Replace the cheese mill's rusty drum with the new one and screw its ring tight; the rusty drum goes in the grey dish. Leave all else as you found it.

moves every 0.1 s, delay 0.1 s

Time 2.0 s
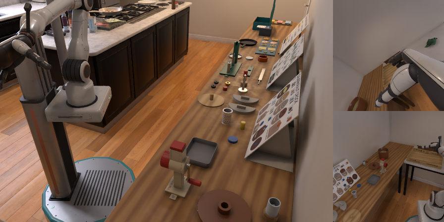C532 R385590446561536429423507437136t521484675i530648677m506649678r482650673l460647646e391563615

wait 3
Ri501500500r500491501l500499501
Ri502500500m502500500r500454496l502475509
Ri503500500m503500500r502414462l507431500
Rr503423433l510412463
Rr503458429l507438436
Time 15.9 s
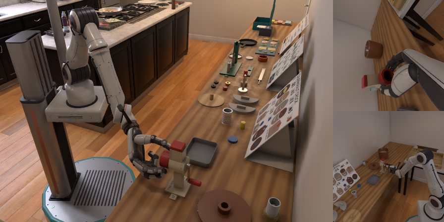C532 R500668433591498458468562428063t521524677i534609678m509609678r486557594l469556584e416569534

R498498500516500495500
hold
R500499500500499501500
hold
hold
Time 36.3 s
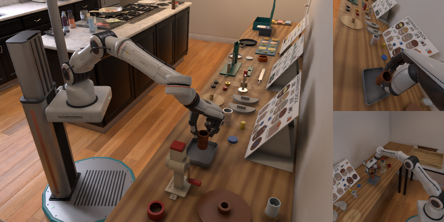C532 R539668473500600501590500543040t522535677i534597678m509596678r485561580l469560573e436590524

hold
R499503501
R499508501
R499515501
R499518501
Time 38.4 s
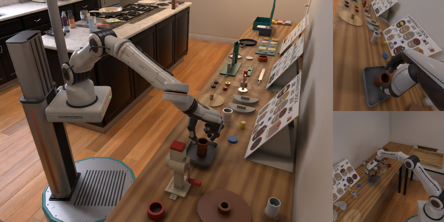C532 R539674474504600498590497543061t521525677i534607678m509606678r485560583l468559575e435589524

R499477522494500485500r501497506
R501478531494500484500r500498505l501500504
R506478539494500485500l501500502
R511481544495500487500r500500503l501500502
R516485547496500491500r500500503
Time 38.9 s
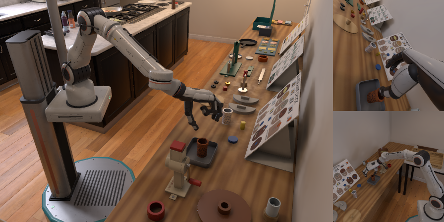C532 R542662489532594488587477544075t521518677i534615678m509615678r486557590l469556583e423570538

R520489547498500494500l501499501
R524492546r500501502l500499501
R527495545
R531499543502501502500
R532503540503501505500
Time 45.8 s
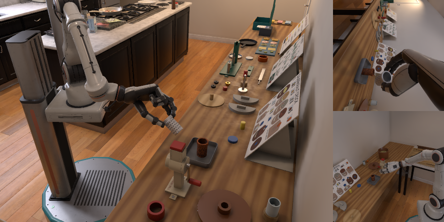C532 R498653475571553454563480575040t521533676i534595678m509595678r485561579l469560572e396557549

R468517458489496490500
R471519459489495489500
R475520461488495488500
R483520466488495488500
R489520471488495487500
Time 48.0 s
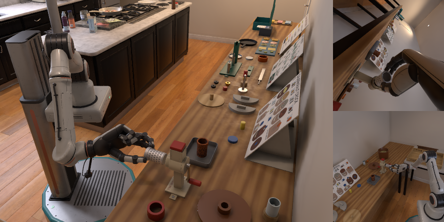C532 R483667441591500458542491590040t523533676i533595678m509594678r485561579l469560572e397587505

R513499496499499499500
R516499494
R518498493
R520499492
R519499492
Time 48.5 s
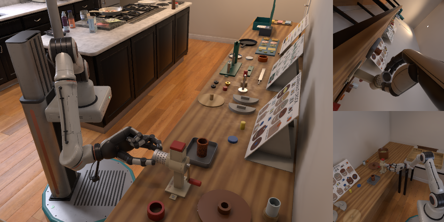C532 R491667438591499459540491591040t523533677i533595678m509594678r485561579l469560572e400590503

R518499493
R516499494
R511499496
R506499498
hold
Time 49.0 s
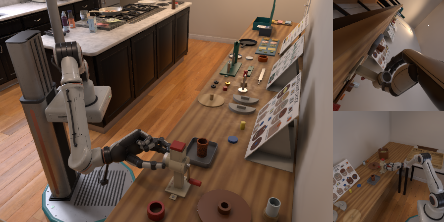C532 R499667434591499459540491591040t522533677i533595678m509594678r485561579l469560572e405594501

Rt502536489i498480494
hold
hold
R501499501t501518496i498490498m500492498
R500499501500500499500t501500500i499500500m500499500
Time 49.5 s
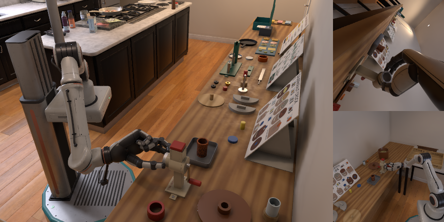C532 R499667434591499459540491591040t522533676i534595678m509594678r485561579l469560572e405594501

R500499501t501499500i499501500m500501500
R500499501t501499500i500502500m500502500
R498499501t500499500i500502500m500502500
R496499503t500498500i500503500m500503500
R490498506500501501500t499493500i500509500m500509500r500498505l501498505
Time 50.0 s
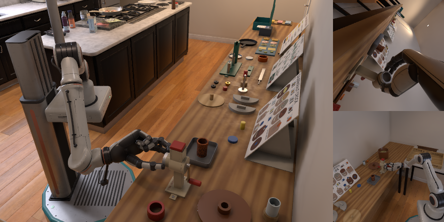C532 R499667434591498459540491591046t523530677i534598678m509597678r485561579l469560572e405595501

R483496508502502501500t499489500i500513500m500514500l500499505
R477492508506505502500t499486500i500517500m500518500r500497510l501497508
R474487507510507504500i500513500m500514500l500499505
R474482504512508505500r500500505l500500504
R476480500513510505500r500500503l501500502
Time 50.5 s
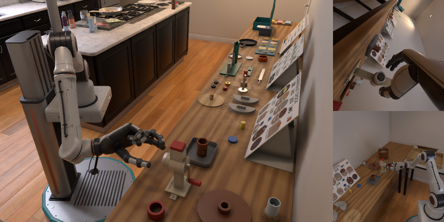C532 R488664437587507452549483585081t521515677i534617679m509617678r486557589l469557580e400585506

R479481495514510505500r500500503l501500502
R483483492514510505500r500500503
R487486488514510506500r500500502l500499502
R491489487514510506500r500499502
R495492486514511505500
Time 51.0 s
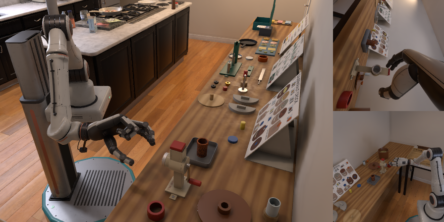C532 R477656432575531441567468567083t521514677i534618679m509618678r486558593l469557583e393572518

R498495485514511505500l501499501
R501498485513511505500
R503500484513511506500
R506502483514511506500
R507503483514511505500
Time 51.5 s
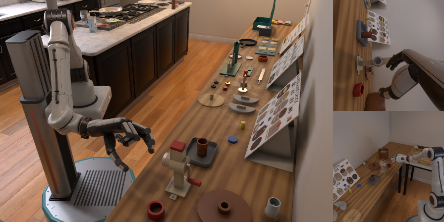C532 R476657422558554439582460542083t521514677i534618679m509619678r486557594l470555584e394568524

R509506484513511505500
R510507484513511505500
R511507484513511505500
R511508484513510506500
R512509485513510506500
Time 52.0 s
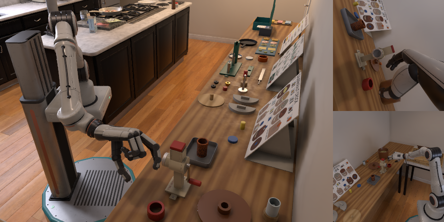C532 R480662412539575447591462513083t521514677i534618679m509619678r486557594l470555584e398570523

R512510485513511505500
R513510486513511505500
R513510486513511505500
R512510488513510505500
R511510489512509505500
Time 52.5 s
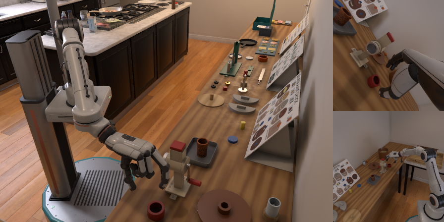C532 R486670405521591464595472485083t521514677i534618679m509619678r486557594l470555584e404576517

R510509490511509504500
R510509491511509504500
R509509492511509505500
R508508493511510505500
R507507494512510504500
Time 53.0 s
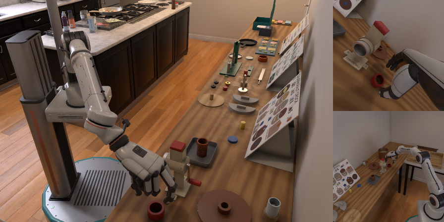C532 R490676400508598484592487463083t521514677i534618679m509619678r486557594l470555584e411586509

R505507495511509504500
R503505496508507504500
R502502498505505502500
hold
R500499501500500500500
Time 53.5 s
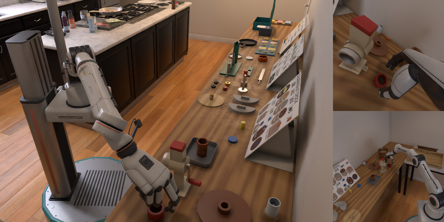C532 R492679398500600500586500450083t521514677i534619679m509619678r486557594l470555584e416599503

hold
hold
R498505501t500503500i500498500m500497500
R498511502t500505500i500496500m500495500
R498517502m500495500
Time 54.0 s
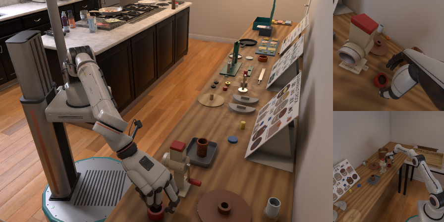C532 R492681398500600500587500450081t521515677i534618679m509617678r486557594l470555584e416599503

R499518501t500504500i500496500m500495500
R499518501t500504500i500495500m500495500
R499517501t500504500i500495500m500495500
R499513501t500504500i500494500m500495500
R499509501t500504500i500494500m500495500
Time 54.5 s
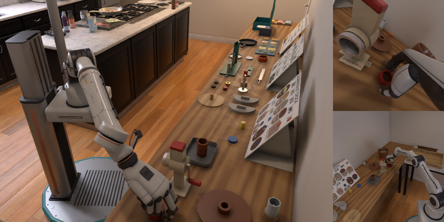C532 R492691398500600500587500450067t521522677i534610679m509609678r486557594l470555584e417602502

Rt500504500i500494500m500495500
R500500501500501500500t500504500i500493500m500495500
Rt500504500i500493500m500495500
Rt500504500i500493500m500495500
Rt500499500i500498499m500499500
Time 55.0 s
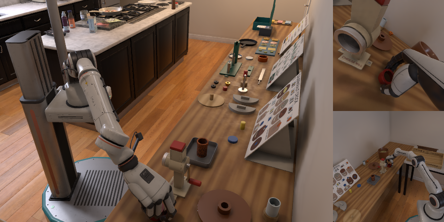C532 R492693398500600500586500450054t522526677i534601679m509602678r486557594l470555584e417602501

Rt501513498i499493498m500495498r500501498l500500499
Rt502527494i498487496m500490496r500500496l501500496
Rt503538491i498482496m500485495r500500496l501501496
Rr500500496l501501496
Ri498481496m499484495r500500496l501501496
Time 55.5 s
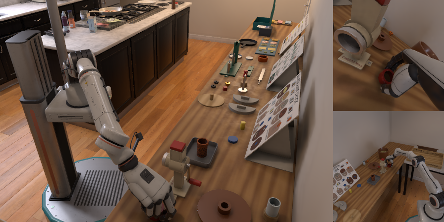C532 R492693398500600500586500450050t522528676i534600678m509600677r486557590l470556581e417602501

Rr500500496
Rr500501496l501501497
R498498501m500484495r500501496l500501497
hold
Rr500501496l500501497
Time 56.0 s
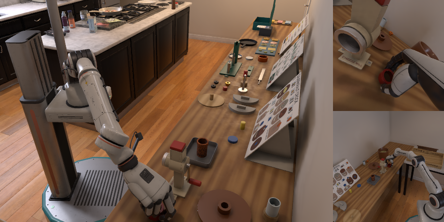C532 R492693398500600500586500450050t522528677i534600678m508600677r486557584l470558576e417602501

hold
hold
R499495501r499502498l500501499
R499491501499499500500
R497485502497497501500
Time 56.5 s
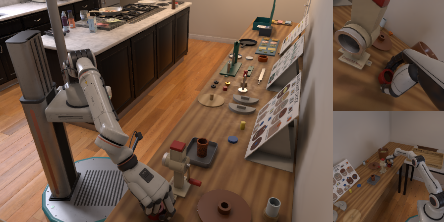C532 R492692398500600500586500450050t522528677i534600678m509600678r486559581l469559573e417602501

R493481503495495501500t502536491r500502499
R488480504492492502500
R482482505489489503500
R477485507487487503500
R475486509487487503500
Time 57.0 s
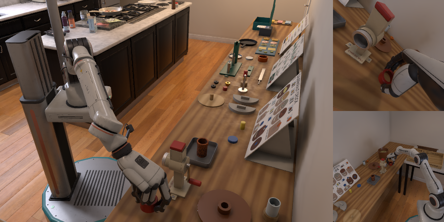C532 R486683399498599484593496464050t521528677i534599678m509600678r486561580l469559573e414592506

R476488512487487503500
R477489513487487503500
R478491514487486504500
R481492515488486504500
R485493517488487504500
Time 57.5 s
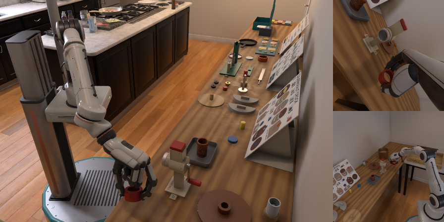C532 R473676404500591459599495490050t521528677i534599678m509600678r486561580l469559573e405577517

R487493517488487504500
R490494517488486504500
R492496517487486503500
R495496517487486503500
R497496517487487504500t504536491i497481495
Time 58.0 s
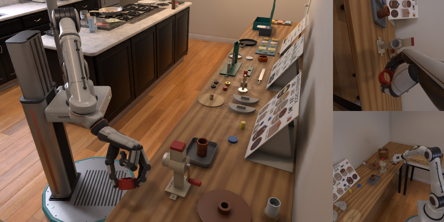C532 R468673412508578438599502515050t521528677i534599678m509600678r486561580l469559573e400568526

R499497517488487504500
R500498517488486503500
R501498515487487503500
R502498515487487503500
R504498516487487503500
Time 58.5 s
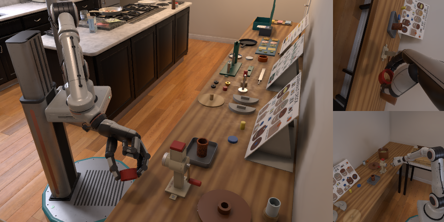C532 R469670420522561424591515538050t522528677i534600678m509600678r486561580l469559573e397564533

R505498515487487503500
R506498514487486503500
R506499514487486503500
R507499513487487503500
R508499512487487503500
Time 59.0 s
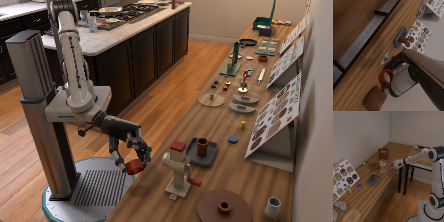C532 R473669427539542418578532554050t522528677i534600678m509600678r486561580l469559573e396562536

R508499511487487503500
R508500511487486503500
R508500510487487503500
R508500509487487503500
R509499508487487503500
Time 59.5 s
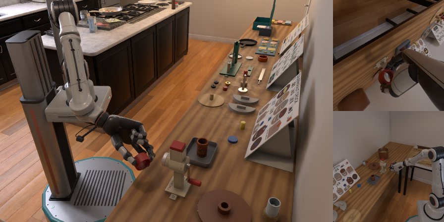C532 R479668433558524422561551561050t522528677i534600678m509600678r486561580l469559573e397562536

R509500507487487503500
R509500506487486503500
R509500505487486503500
R508499504487487503500
R508500503487487503500
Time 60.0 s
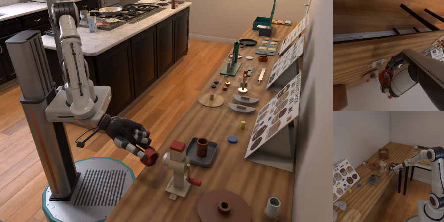C532 R485667436576510435541569559050t522528677i534600678m509600678r486561580l469559573e398564533

R507500502487487503500
R507500501487488503500
R508499499488489503500
R508499498490490502500
R507500498494494501500
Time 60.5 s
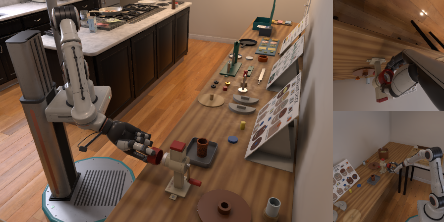C532 R490667437589501454524584548050t522528677i534600678m509600678r486561580l469559573e400567528

R505499499497497501500
hold
R500499501
hold
Rt502536490m500485495
R501500501
R504502501498502497500
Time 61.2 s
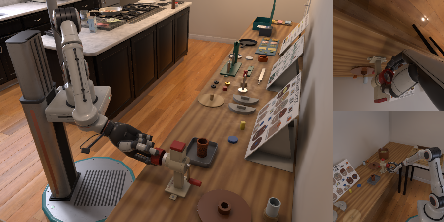C532 R492667437591500458521586546050t522528677i534600678m509600678r486561580l469559573e401568526

R508504500497504494500
R508505500497504494500
R508502499497504494500
R506501500498503495500
R505502501499502497500
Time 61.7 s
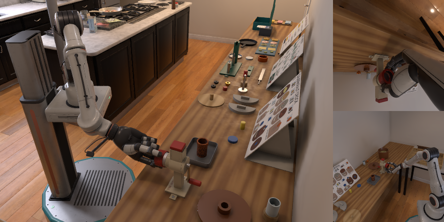C532 R496669436587489452532586540050t522528676i534600678m509600678r486561580l469559573e403570524

R503499500499501498500
R501497499
R500497499
R500497499
R501496499501499502500
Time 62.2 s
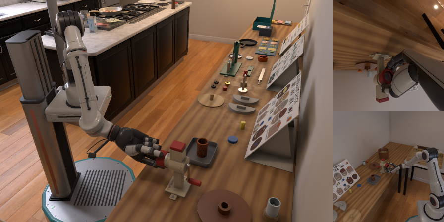C532 R497668435586487451535585539050t522528676i534600678m509600678r486561580l469559573e404571524

R502495498502497504500
R503495498502496506500
R503496497503496507500
R504497498502497506500
R504498498501498503500
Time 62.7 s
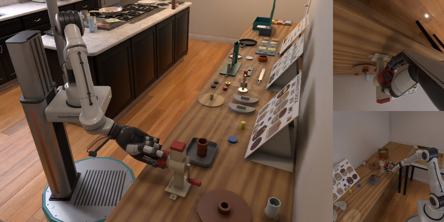C532 R499668434590498456524586544050t522529676i534600678m509600678r486561580l469559573e404571524

R503499499
R502499500500500500500
hold
hold
R502499500512501493500
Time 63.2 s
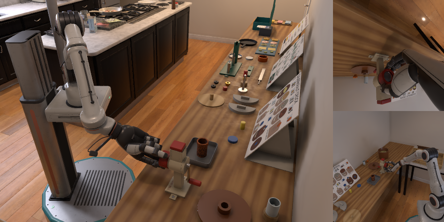C532 R499668434591500458521587546050t521528676i534599678m509600677r486561580l469559573e404571524

R502499501526501487500
R502499500536500482500
R502499500542499478500
R502499500546499476500
R502499500547500475500
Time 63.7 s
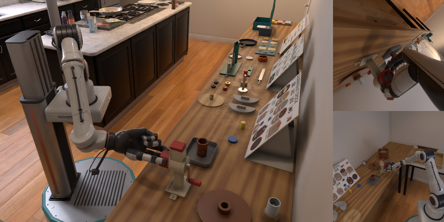C532 R500668434590502457539537584050t521528676i534599678m509600677r486561580l469559573e404581512

R502499500546500475500
R502499500546501475500
R501499500544501475500
R501499500543501476500
R501499500543502477500
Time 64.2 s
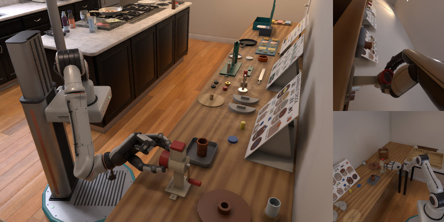C532 R500667434591502459535442574050t521528676i534599678m509599677r486561580l469559573e407600498

R501499500543502477500
R501499500544502477500
R501499500544502477500
R501499500546502477500
R501499500547501477500
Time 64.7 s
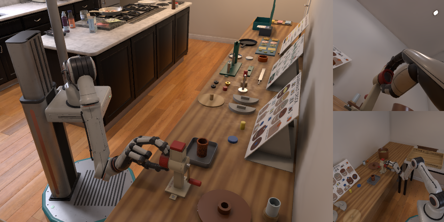C532 R500667433591501459501400501050t521528676i534599678m509599677r486561580l469559573e417608498

R501499500549501476500
R501499500549502477500t505537491
R500499500548502478500
R500499500545502479500
R500499500543502481500
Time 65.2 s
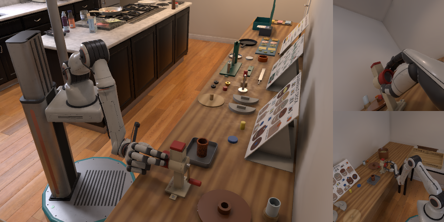C532 R500667433591499459465447423050t520528676i534599678m509600677r486561580l469559573e428596512

R500499501541501482500
R500499501539501483500
R500499501538501484500
R500499501537501485500
R500498501537500486500
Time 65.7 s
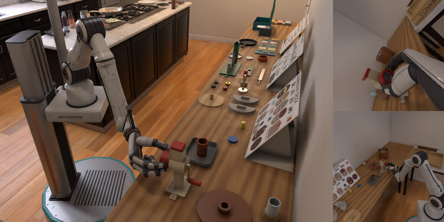C532 R500668432591497458460527412050t521528676i534599678m509600677r486561580l469559573e423577527

R500498501535499487500
R500498501531499488500
R500498501523500491500
R500498500511500496500
R500498500503499500500
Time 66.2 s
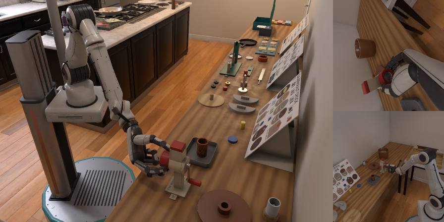C532 R500668433590499457473577442050t521528676i534600678m509600678r486561580l469559573e413567535

hold
Rt505536491
Rt503520496i499489498m500491498
Rt500502500i500499500m500499500
Rt500499500i500501500m500501500
Rt500499500i500501500m500501500
R500499501495500502500t500498500i500502500m500502500
R500499501488500505500t500498500i500502500m500502500
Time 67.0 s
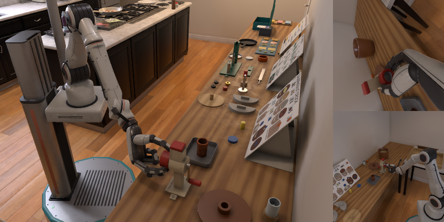C532 R500668433591500458473577442054t521526677i534602679m509602678r486561580l469559573e412566536

R500499501479500509500t500494500i499508500m500507500r500499502l500499502
R499500501470501514500t500498500i499507499r500499505l500499505
R499500501464502516500i500504499m500504500r500495507l500498504
R499500501462501516500t500502500r500498509l501497508
R499501501461501517500r500500506l501499505
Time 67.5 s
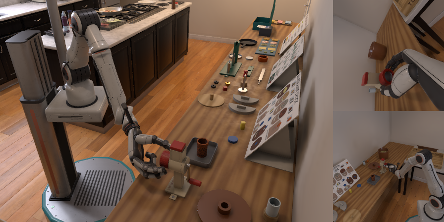C532 R500667433591501458461538416065t521523677i533609678m509609678r486559584l469558577e419572532

R499501501461501516500r500500506l500501504
R499500501461501516500r500500503l501500503
R499500501460500516500l501499503
R500500501457500517500r500500501
R499501501454500519500
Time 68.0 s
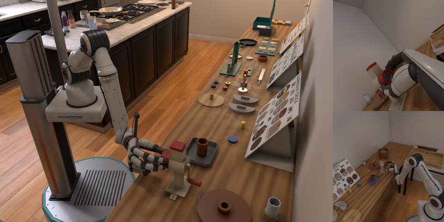C532 R500667433590502457462459417064t521524677i534609678m509609678r486558593l470556584e428589517

R499500502453499520500
R499500502452499521500
R499500501450499521500
R498500501451498521500
R498500501452498522500
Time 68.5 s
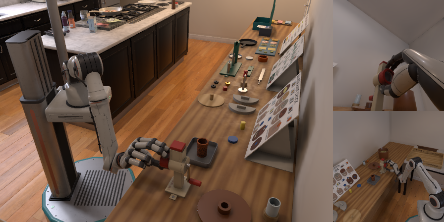C532 R500667433590501456494401486064t521524677i534609678m509609678r486557593l470556584e421607501

R497499501455499521500
R497499502456499521500
R498499502457499521500
R498499501458499521500
R498499501457500522500
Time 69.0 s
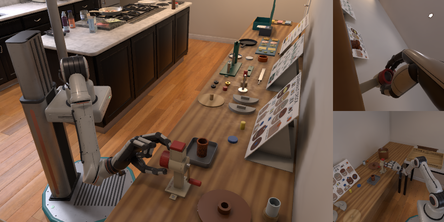C532 R500667433590498457530430565064t521524677i534609678m509609678r486557593l470556584e410606496

R498499502454500524500
R498499502453500525500
R498499501453500525500
R498498501453501525500
R499498502454501525500
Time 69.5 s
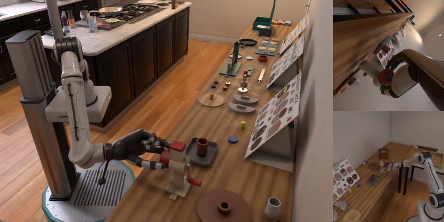C532 R500667433590497457542520588064t521524677i534609678m509609678r486557593l470556584e405588505

R499498503458501524500
R499498502462502522500
R499498502476502515500
R499499502492501507500
hold
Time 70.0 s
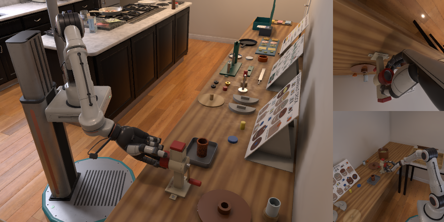C532 R500667433591498458523586546064t521524677i534609678m509609678r486557593l470556584e404572523

hold
hold
hold
R500499501
hold
hold
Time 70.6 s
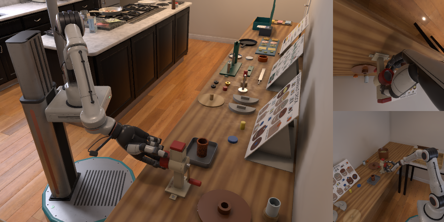C532 R500667433591500458521586546064t521524677i534609678m509609678r486557593l470556584e404571524

Rt500502500i500499500m500498500
Rt500505500i500495500m500494500
hold
Rt500505500i500496500m500494500
R500499501t500504500i500496500m500499500
Rt500499500i500496500
R500499501t500504499i500499500m500497499
Rt501517497i499494499m500490497r500500497l500500498
